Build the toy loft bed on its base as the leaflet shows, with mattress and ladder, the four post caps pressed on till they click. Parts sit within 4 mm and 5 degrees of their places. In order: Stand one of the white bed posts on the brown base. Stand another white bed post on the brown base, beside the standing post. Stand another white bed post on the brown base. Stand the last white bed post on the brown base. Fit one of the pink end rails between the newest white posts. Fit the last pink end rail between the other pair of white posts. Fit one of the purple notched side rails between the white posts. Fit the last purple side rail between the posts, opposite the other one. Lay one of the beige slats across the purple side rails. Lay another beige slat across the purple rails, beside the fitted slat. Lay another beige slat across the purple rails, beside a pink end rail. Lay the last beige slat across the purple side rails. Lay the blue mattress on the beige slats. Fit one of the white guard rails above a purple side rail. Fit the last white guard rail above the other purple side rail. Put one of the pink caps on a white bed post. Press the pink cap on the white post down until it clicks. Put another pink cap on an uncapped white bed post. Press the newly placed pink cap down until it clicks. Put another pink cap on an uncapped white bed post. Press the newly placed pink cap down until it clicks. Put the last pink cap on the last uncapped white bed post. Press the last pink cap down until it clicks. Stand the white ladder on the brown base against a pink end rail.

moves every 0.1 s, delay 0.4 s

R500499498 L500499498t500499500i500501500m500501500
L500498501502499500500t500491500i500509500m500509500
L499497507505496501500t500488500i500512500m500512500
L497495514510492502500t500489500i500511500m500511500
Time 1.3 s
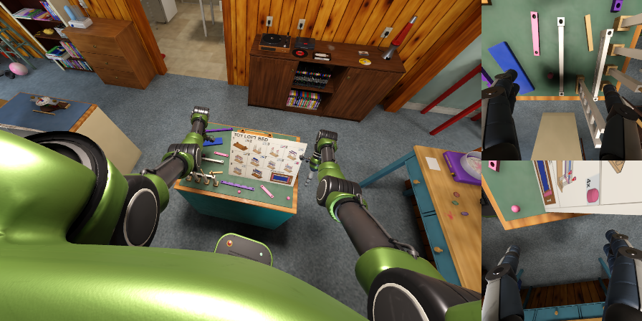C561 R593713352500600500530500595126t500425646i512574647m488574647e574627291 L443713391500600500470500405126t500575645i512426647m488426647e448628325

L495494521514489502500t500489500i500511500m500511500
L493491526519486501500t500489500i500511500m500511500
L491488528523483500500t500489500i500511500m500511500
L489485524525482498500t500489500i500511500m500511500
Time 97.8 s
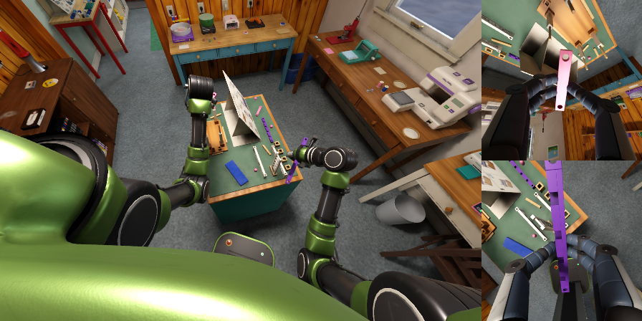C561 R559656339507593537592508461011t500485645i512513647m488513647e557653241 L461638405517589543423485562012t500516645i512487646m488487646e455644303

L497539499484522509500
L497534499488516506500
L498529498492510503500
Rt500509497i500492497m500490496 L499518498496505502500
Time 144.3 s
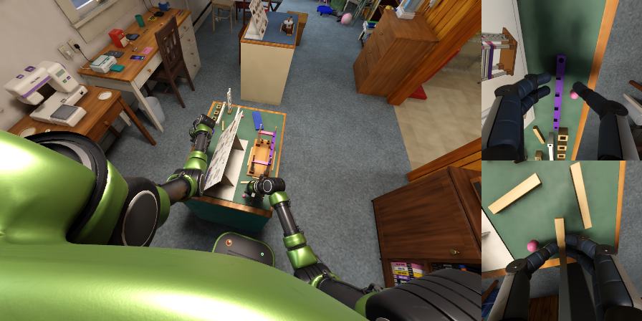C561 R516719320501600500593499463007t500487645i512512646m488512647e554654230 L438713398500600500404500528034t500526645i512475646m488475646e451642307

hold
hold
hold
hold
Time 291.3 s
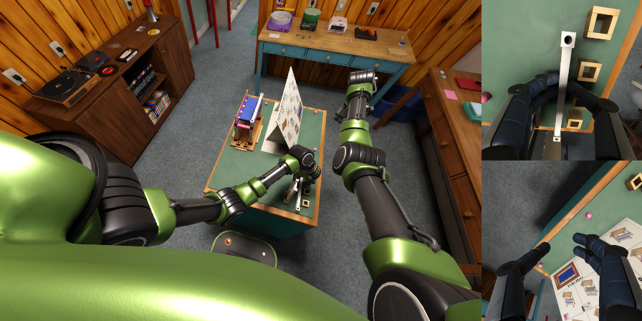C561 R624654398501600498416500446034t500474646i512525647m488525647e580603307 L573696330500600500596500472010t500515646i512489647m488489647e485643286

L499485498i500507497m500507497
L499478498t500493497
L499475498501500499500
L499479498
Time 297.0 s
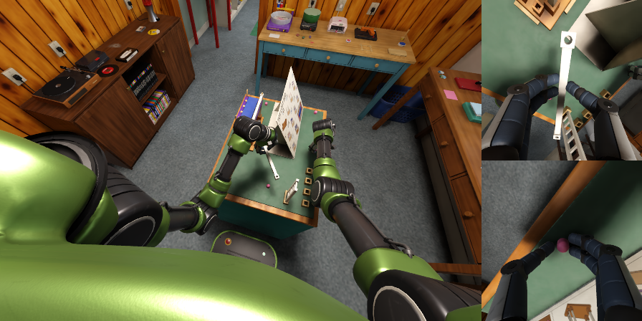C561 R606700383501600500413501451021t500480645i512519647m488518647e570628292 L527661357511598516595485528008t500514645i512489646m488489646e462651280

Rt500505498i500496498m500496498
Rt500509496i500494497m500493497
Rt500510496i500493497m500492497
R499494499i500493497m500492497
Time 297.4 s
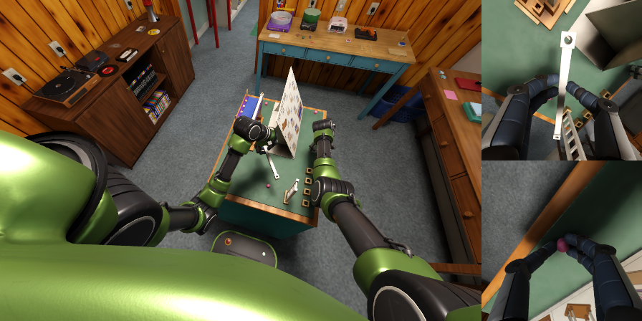C561 R606700383501600500413501451010t500485646i512512647m488513647e570628292 L527661357511598516595485528008t500514645i512489646m488489646e462651280

R499485499
R499478499
R499475498500500501500
R499479498
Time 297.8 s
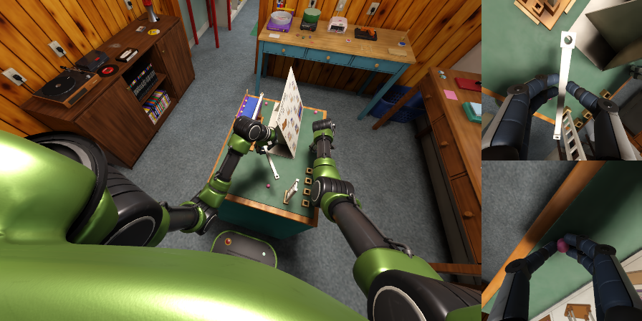C561 R605700383501600500413501451009t500486645i512512647m488513647e570628292 L527661357511598516595485528008t500514645i512489646m488489646e462651280

R500486499
hold
hold
hold
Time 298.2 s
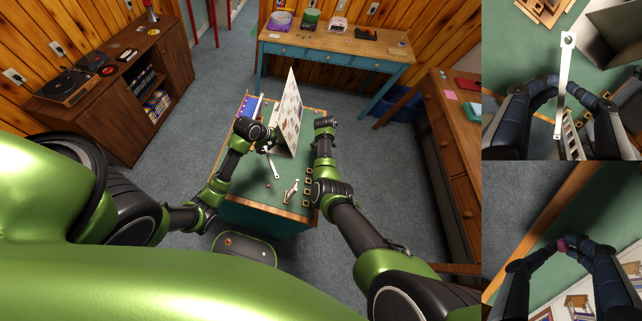C561 R605695383501600500413501451009t500486645i512511646m488513647e569629291 L527661357511598516595485528008t500514645i512489646m488489646e462651280

hold
hold
hold
R498488496
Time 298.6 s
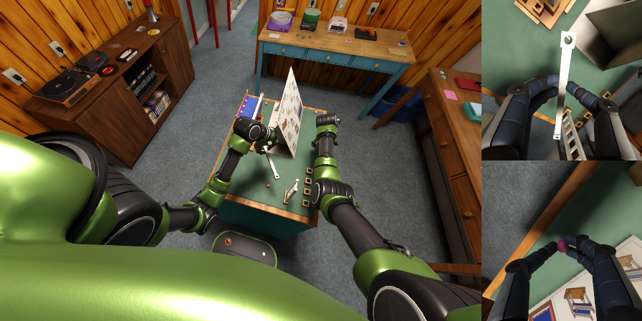C561 R605692383500600500413500451009t500486645i512511646m488513647e569629290 L527661357511598516595485528008t500514645i512489646m488489646e462651280

R497476493501499500500
R491462484503497499500
R485454475504494499500 Lt500492497i500506499
R479449467506492499500
R476448462506491499500
R475449460506490498500
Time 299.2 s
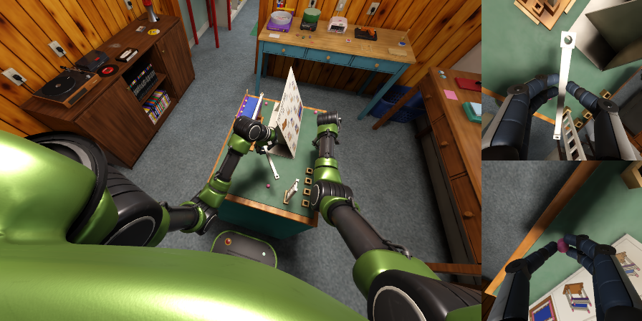C561 R605687382500600501413500450009t500486645i512511646m488513647e569630289 L527661357511598516595485528008t500514645i512489646m488489646e462651280

R474449459506490498500
R474449459506490498500
R474450460506490498500
R475451461506491497500
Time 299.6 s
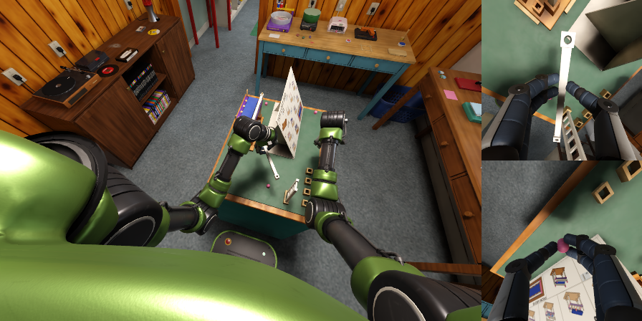C561 R599672373501600507417505444009t500486645i512511646m488513647e565639278 L527661357511598516595485528008t500514645i512489647m488489646e462651280

R476454463506491497500
R479461468505493498500
R484470476503494499500
R491482485
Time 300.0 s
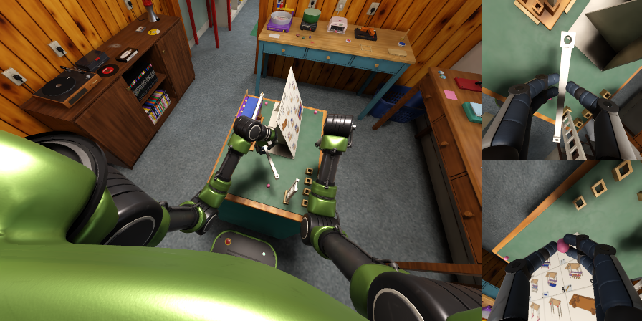C561 R590653359503599516425513435009t500486645i512511646m488513647e562645267 L527661357511598516595485528008t500514645i512489647m488489646e462651280

hold
hold
hold
hold
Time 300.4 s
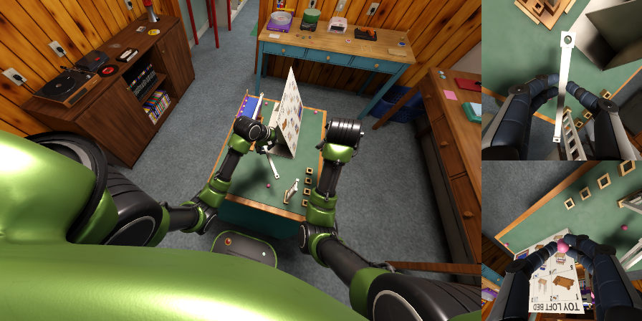C561 R584642350504597522431519430009t500486645i512511646m488513647e559648261 L527661357511598516595485528008t500514645i512489647m488489646e462651281

B499502499
B497508496
B493517492
B489526489
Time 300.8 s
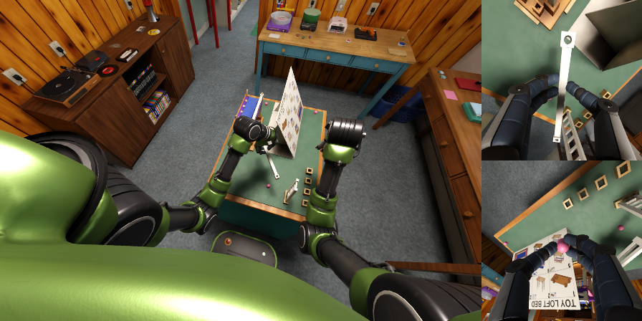C561 R583640348504597522432519429009t500486645i512511646m488513647e559648261 L527661357511598516595485528008t500514645i512489647m488489646e462651280

Li500507497m500507497 B486535485
B483542481
B480549478
B478554476
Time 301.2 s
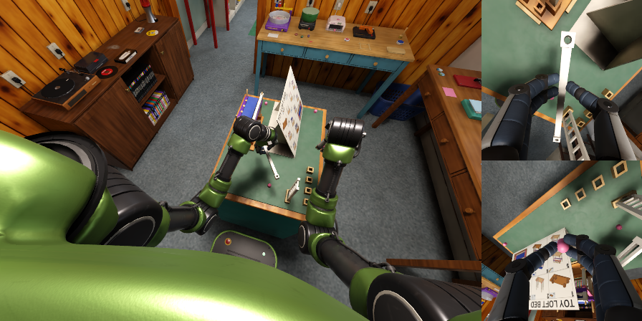C561 R582640348503598522432518429009t500486645i512511646m488513647e559648262 L526661357511598516595485528008t500514645i512489647m488489646e461651280

B477559474
B476562472
B475564471
B475564471
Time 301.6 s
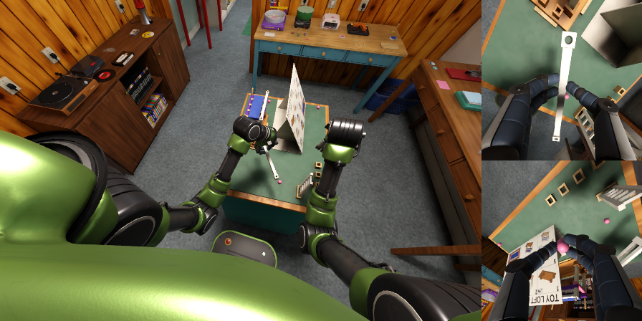C561 R582640348504597522432518429009t500486645i512511646m488513647e562648262 L526661357511598516595485528008t500514645i512490647m488489646e464651280

B475564472
B475562473
B477559474
B479554476
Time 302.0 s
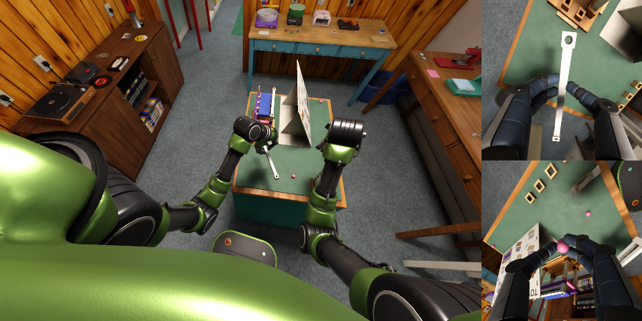C561 R583640348504597522432518429009t500486645i512511646m488513647e563648263 L527661357511598516595485528008t500514645i512490647m488489646e465651281

B481548478
B483541481
B486534485
B490525489
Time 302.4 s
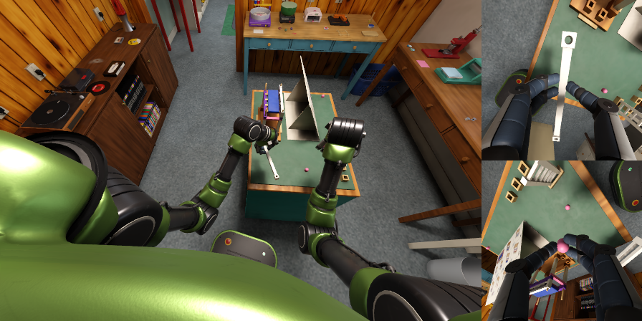C560 R583640348504597522432519429009t500486645i512511646m488513647e563648263 L527661357511598516595484528008t500514645i512490647m488489646e465651281

B493516493
R502500499 B497508496
B501505497
B505510495
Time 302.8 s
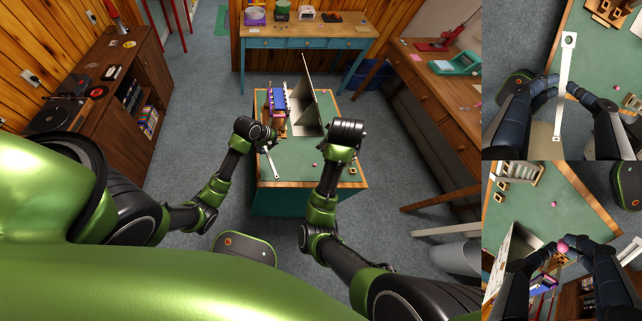C561 R583640348504597522432519429009t500486645i512511646m488513647e560648262 L527661357512598516595484528008t500514645i512490647m488489646e463651281

B509519491
Ri500494498m500491497 B514529487
R494498501500500499500 B518537483
B521544479
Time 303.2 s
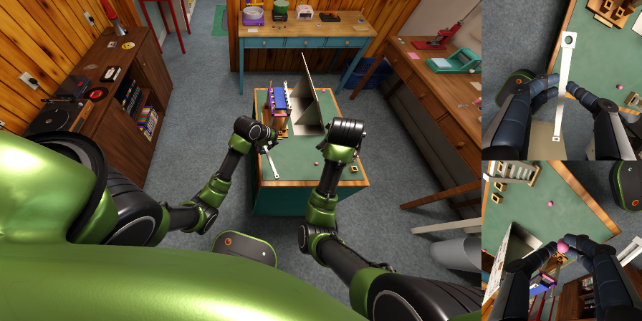C560 R583640349504597522432519429009t500486645i512511646m488513647e559648262 L527661357511598516595485527008t500514645i512490647m488489646e462651281

B524550476
B527554474
B529558472
B530560471
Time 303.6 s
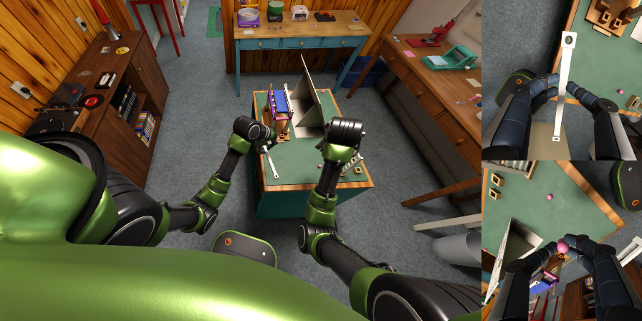C560 R582640349504597522432519429008t500486645i512512647m488512647e560648261 L526661357511598516595485528008t500514645i512490647m488489646e463651279

B530562471
B530562471
B530560471
B529557472
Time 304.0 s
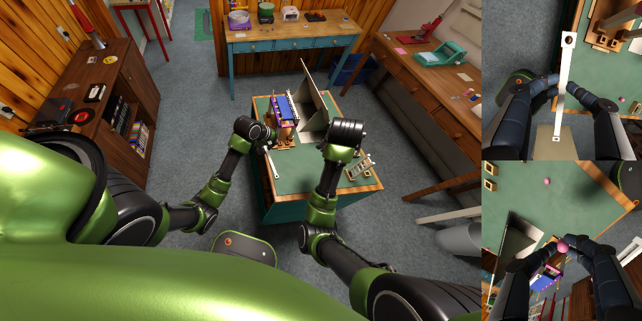C560 R583640348504597522432519429008t500486645i512512647m488512647e559648262 L527661357511598516595485528008t500514645i512490647m488489646e462651281

R501500499 B526553475
B523548477
B520541480
B517534484
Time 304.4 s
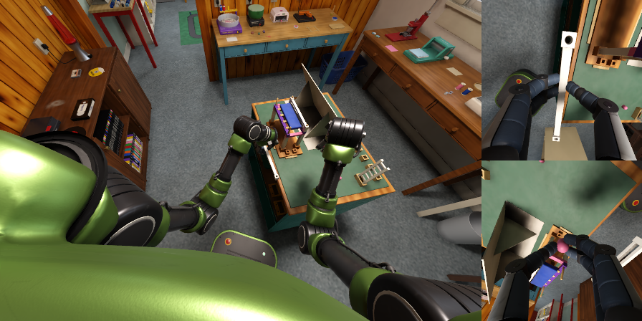C561 R583639348504597522432519429008t500486645i512512647m488512647e562648260 L527661357512598516595484528008t500514645i512490647m488489646e465651278

B513526488
B508518492
B504508496
hold
